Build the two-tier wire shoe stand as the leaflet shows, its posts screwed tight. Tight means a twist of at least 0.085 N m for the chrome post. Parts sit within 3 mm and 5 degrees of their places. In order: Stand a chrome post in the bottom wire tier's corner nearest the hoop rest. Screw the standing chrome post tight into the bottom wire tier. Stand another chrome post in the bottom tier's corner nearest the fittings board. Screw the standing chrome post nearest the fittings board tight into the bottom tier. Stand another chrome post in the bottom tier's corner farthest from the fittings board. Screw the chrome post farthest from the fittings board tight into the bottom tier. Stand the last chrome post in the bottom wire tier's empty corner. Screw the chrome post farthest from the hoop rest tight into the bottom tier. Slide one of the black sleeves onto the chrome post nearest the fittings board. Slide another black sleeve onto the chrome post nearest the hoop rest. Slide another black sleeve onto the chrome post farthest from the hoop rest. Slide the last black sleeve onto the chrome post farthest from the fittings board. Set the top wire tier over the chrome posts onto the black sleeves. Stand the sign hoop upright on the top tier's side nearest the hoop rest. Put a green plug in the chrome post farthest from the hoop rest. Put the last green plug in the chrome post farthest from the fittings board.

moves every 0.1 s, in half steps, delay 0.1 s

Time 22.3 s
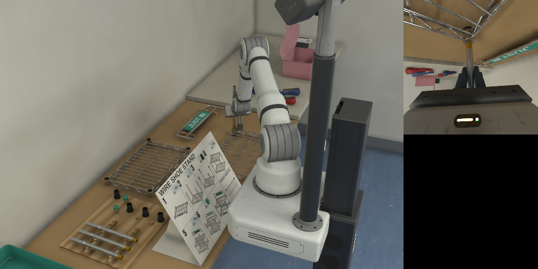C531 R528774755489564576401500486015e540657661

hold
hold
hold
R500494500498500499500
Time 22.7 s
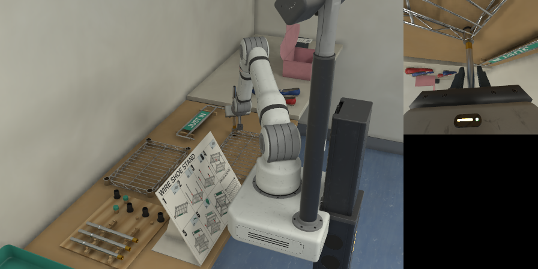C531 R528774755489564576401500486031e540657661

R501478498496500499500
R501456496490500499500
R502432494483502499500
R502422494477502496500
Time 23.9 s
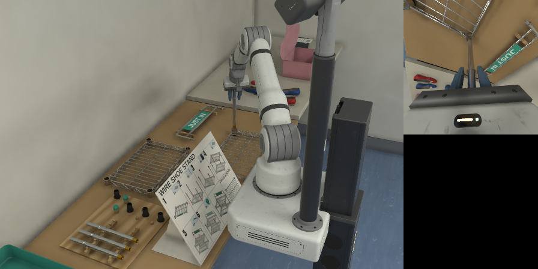C531 R528751753496595531401500486031e541646656

R501480496465502495500
R501484496471500494500
R498488496478498498500
R500492497487500500500
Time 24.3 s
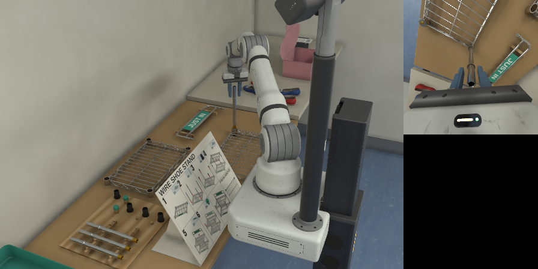C531 R528747752499600507401500487031e540656661

R501496498493500499500
hold
R500500500500500500500
hold
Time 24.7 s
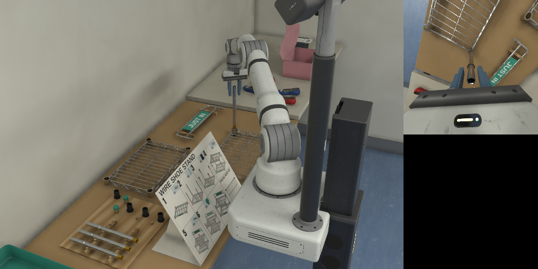C531 R528746752500600500401500486031e540661663

hold
hold
R498496499502500501478
R500492497502508501500
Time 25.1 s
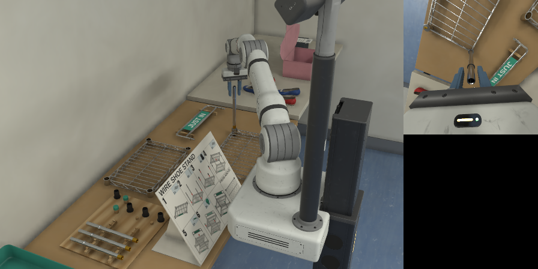C531 R528746752500600500401500487031e540660663

R501494498502542501500
R500498500500578500500
R502500501499596502500
R502500501499600502500
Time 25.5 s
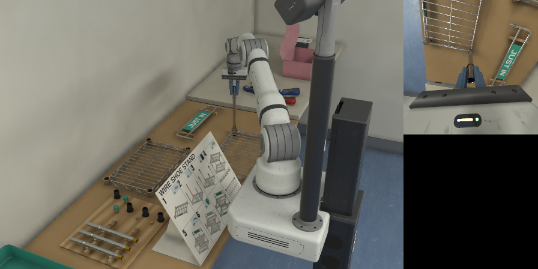C531 R528745751500600501403499525015e540659662

R502500501500600503494
R502500501500600503500
R502500501500600503500
R502500501500596503500
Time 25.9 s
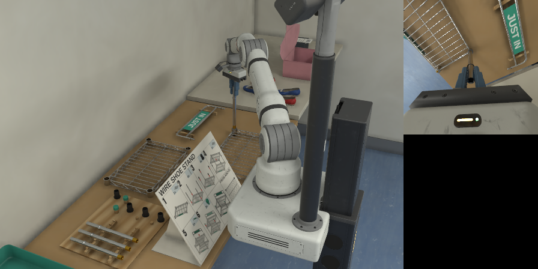C531 R528745751500600501444500583015e540659662

R502500501502574501500
R502500501502548501500
R502500501502536501500
R502500501502534501500
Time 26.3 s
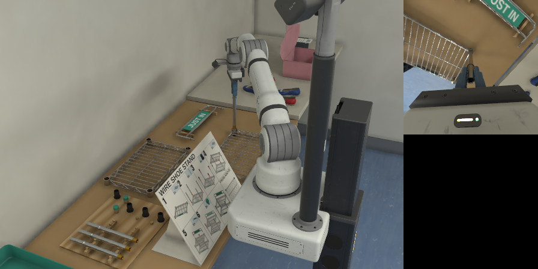C531 R528745751500600500489500599015e540660662

R502500501502532501500
R502500501502536501500
R502500501503560503500
R502500501503586503500
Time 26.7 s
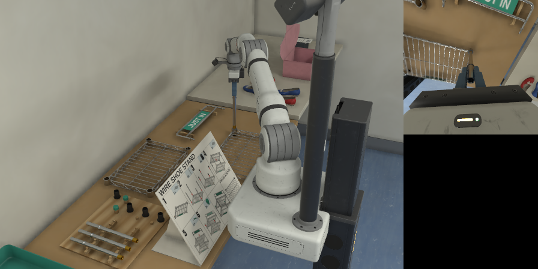C531 R528745751500600500517500599015e540660662

R502500501502598501500
R502500501502600501500
R502500501502600501500
R502500501502594501500
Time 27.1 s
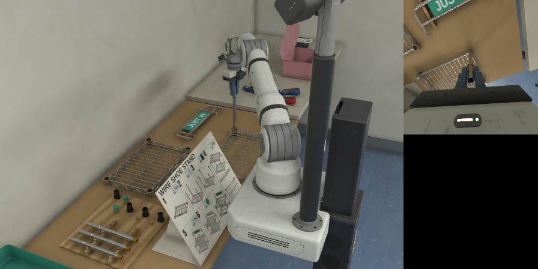C531 R528745751499600501577500564015e540660662

R500500500500560500500
hold
hold
hold
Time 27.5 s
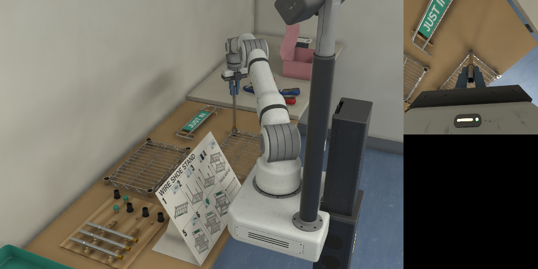C531 R528745751499600501595500533015e540659662

R500500500500496500510
R500500500500486500509
R500500500501450498500
R500500500501410498500
R500500500500390500500
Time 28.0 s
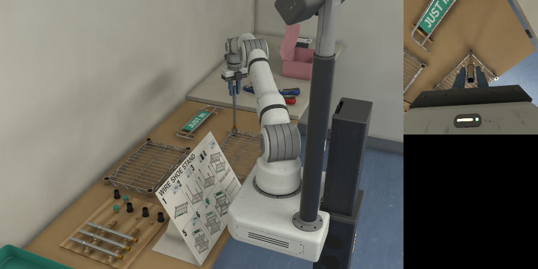C531 R528745751500600501588500547024e540659662

R501500498500386500500
R503500500501386498500
R500498500501386498500
R500500500500386497500
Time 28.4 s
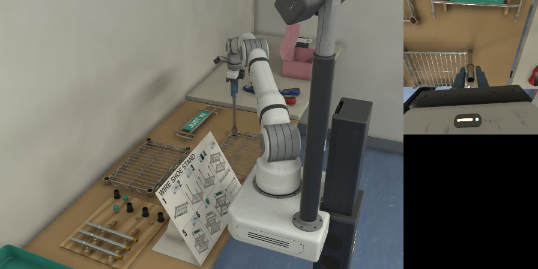C531 R528745751499600501526499597024e540659662

R500500500500386497500
R500500500500386497500
R498500499501386498500
R500500500500386500500
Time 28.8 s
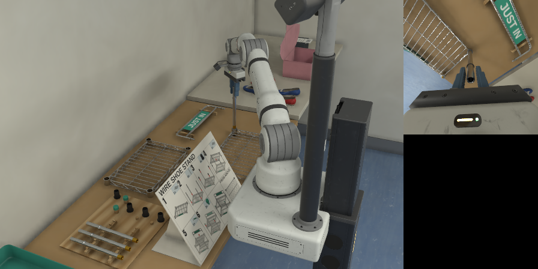C531 R528745751500600501446499584024e540659662

R500498500498386499500
R500500500500386497500
R500500500501386498500
R500500500501386498500
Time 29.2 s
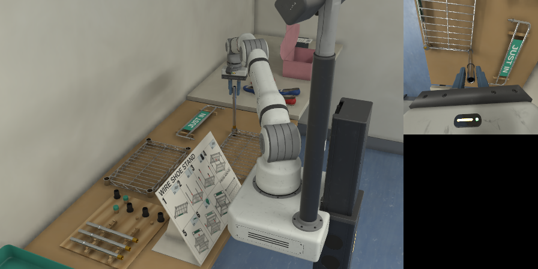C531 R528745752499600501401499516024e540659662

R501500498500386497500
R500500500500384497500
R500500500501386498500
R500500500500386500500
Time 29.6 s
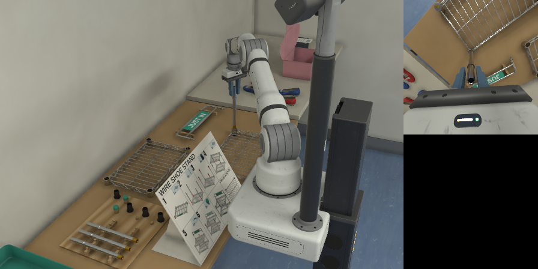C531 R528745751500600501422500437024e540659662

R501498498500386497500
R500500500500386497500
R500498500501386498500
R500500500500386500500
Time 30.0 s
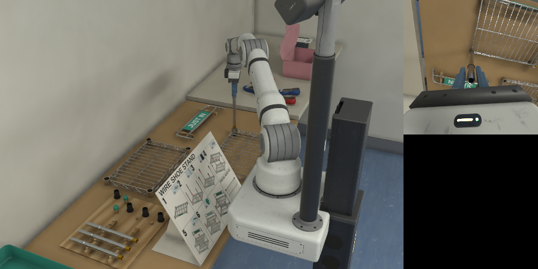C531 R528745751500600501494501400024e540659662

R500498500501386498500
R500500500501386498500
R500500500501386498500
R500500500500386497500
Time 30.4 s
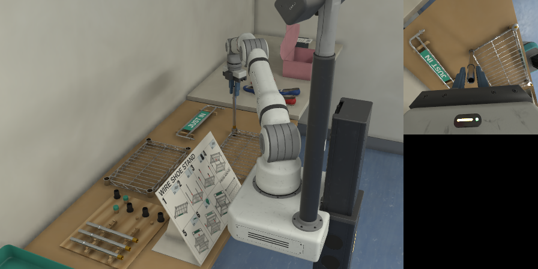C531 R528745751499600501570502429024e540659662

R500500500500394497500
R500500500500432500500
R501500498500474500500
hold
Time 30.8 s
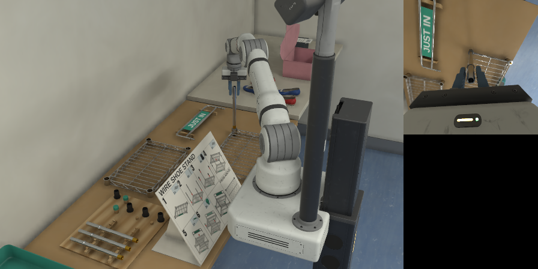C531 R528745751499600501600501491024e540659662

hold
R499498502500504500485
R500498500500514500500
R500500500500550500500
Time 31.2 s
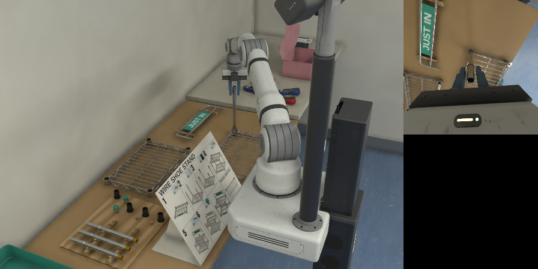C531 R528745751500600501600501492024e540659662

R500500500500590503500
R500500500500610503500
R500500500500614503500
R500500500500614503493
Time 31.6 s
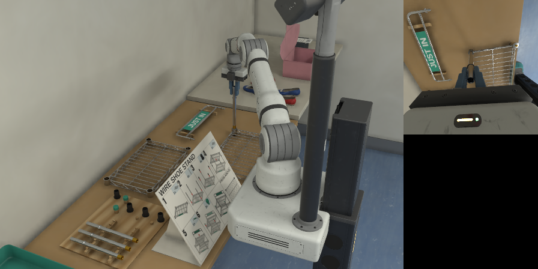C531 R528745751500600501581501441015e540659662

R500500500500614503500
R502500501500614503500
R502500501502616504500
R500500500503616503500
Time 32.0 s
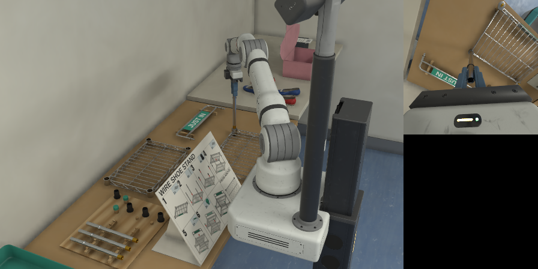C531 R528745751500600500510500401015e540660662

R502500501502614501500
R502500501502614501500
R502500501502614501500
R502500501502614501500
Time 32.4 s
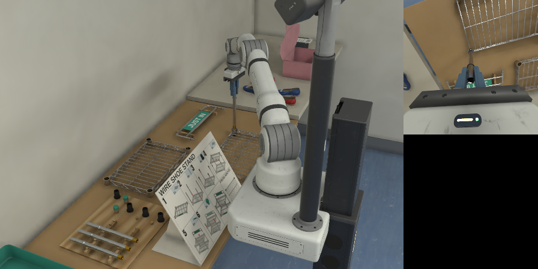C531 R528745751500600500433500426015e540660662

R500500500502614501500
R500500500502614501500
R502500501502614501500
R502500501500614503500
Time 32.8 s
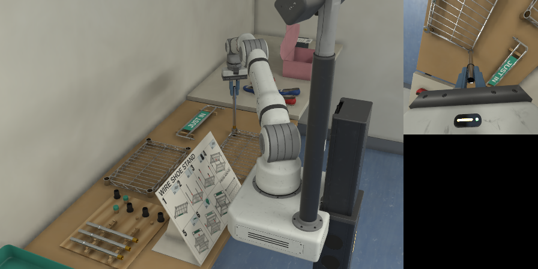C531 R528745751500600501400500500015e540659662

R500500500500614503500
R500500500500614503500
R500500500500614503500
R500500500502616504500
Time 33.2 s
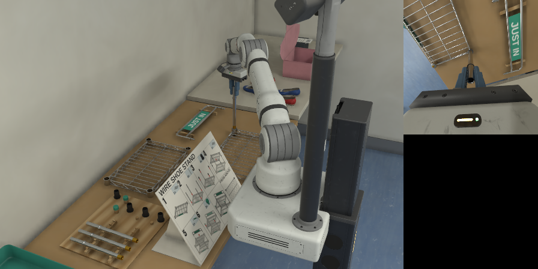C531 R528745751500600501433500574015e540660662

R500500500502616504500
R502500501502614504500
R502500501502614501500
R502500501502614501500
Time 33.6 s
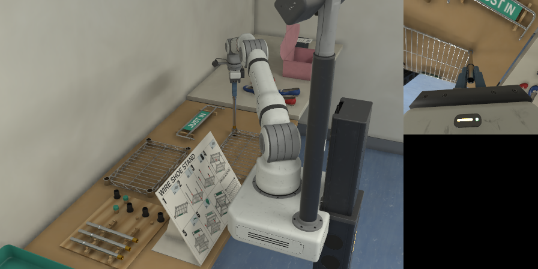C531 R528745751499600500510500599015e540660662

R502500501502614501500
R500500500502614501500
R500500500502606501500
R502500501502568501500
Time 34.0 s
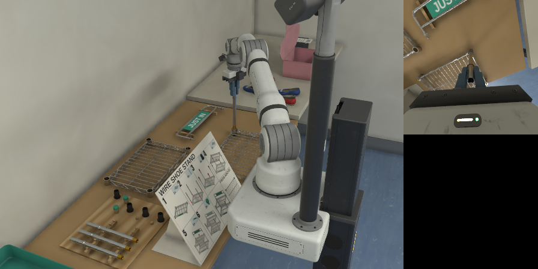C531 R528745751499600500581500559015e540660662

hold
hold
hold
R500500500500498500510
R500500500501488498508
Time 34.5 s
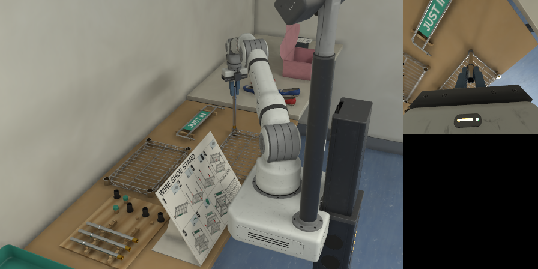C531 R528745751499600501594501533015e540660662

R500500500501448498500
R500500500500408500500
R500500500500390500500
R500500500501388498500
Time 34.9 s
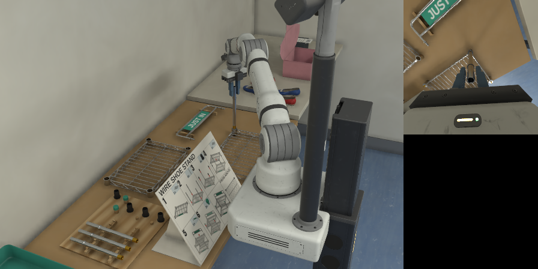C531 R528745751500600501577500564023e540660662

R500498500501386498500
R500500500500386497500
R500500500498386499500
R500500500500386500500
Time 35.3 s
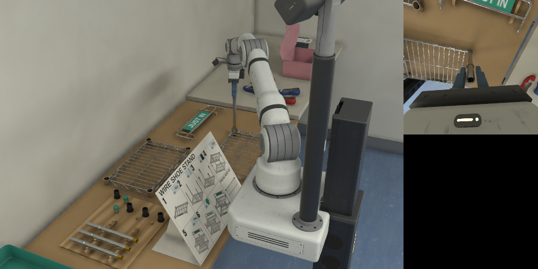C531 R528745751500600501505499600023e540659662

R500500500501386498500
R500500500501386498500
R500500500500384497500
R501500498500386497500
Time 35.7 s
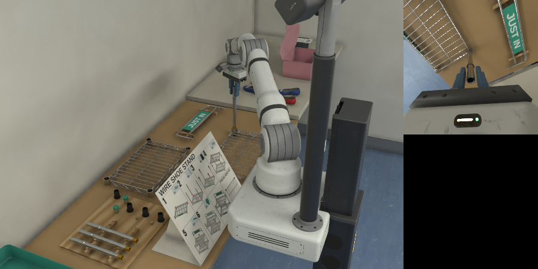C531 R528746752499600502430498571023e540659662

R501498498500386497500
R500498500498386499500
R500500500498386499500
R500502500501386498500
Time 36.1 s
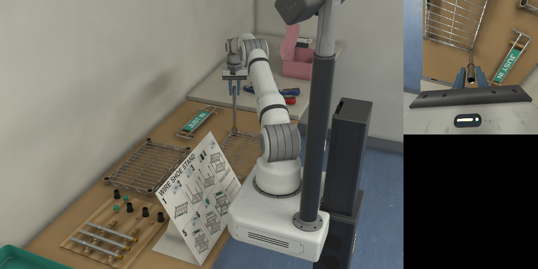C531 R528745751500600501400500495023e540659662

R500498500501386498500
R500498500501386498500
R500500500498386499500
R500500500500386497500
